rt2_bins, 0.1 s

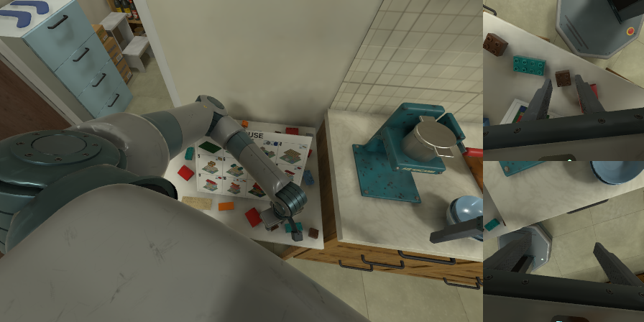R 443 -361 310, 0 0 -100, 0 -100 0, 128. L 335 40 48, 0 1 -100, -86 51 1, 48. Base. Head 34 58. Camera 112 36 801, 43 30 -85, 56 -83 0

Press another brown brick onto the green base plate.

0 128 128 128 128 128 128 0 128 128 128 128 128 128 160 128 128 128 128 128
